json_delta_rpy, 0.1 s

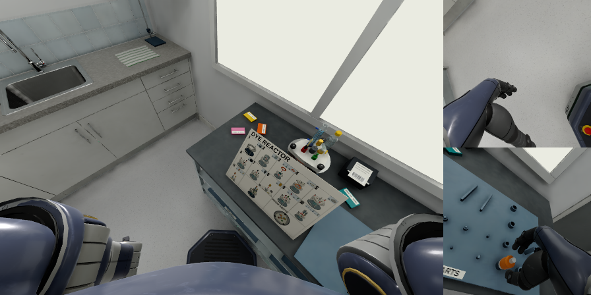R -157 -622 886, 0 0 -100, 58 -82 0, 40, tips 15 19 124, 24 74 125, 6 74 125, -10 40 66, -21 39 59. L 28 467 594, -38 -44 -81, -38 -73 57, 96, tips 15 12 123, 21 -106 124, 4 -106 125, -13 -107 122, -28 -104 102. Base. Camera 101 3 1571, 57 2 -82, 4 -100 0

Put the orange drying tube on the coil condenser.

{"right": {"position": {"x": 0.7, "y": 0.0, "z": 0.0}}}
